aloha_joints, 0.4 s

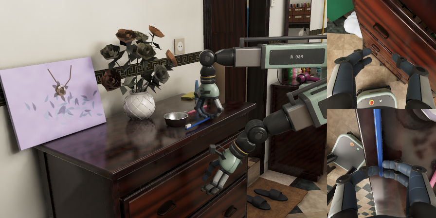R joints 9 90 75 1 -92 36, 534 -246 954, -2 2 -100, 71 -71 -3, 5, tips 0 -12 129, 12 10 130, -12 10 130. L joints -13 65 35 7 -26 95, 603 31 819, 61 -19 -77, -10 -98 17, 45, tips 0 32 145, 12 -30 147, -12 -30 147. Torso joints 686. Camera 793 1023 1360, -6 -96 -27, -100 7 -5
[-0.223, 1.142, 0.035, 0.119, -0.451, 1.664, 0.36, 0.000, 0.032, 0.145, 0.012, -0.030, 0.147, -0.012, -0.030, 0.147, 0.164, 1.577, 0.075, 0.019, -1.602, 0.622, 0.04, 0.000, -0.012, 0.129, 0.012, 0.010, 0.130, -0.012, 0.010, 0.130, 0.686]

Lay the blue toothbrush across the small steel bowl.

[-0.223, 1.142, 0.035, 0.119, -0.451, 1.664, 0.36, 0.000, 0.032, 0.146, 0.012, -0.030, 0.147, -0.012, -0.030, 0.147, 0.157, 1.676, 0.088, 0.001, -1.676, 0.643, 0.00, 0.000, -0.002, 0.122, 0.012, 0.000, 0.125, -0.012, 0.001, 0.125, 0.686]
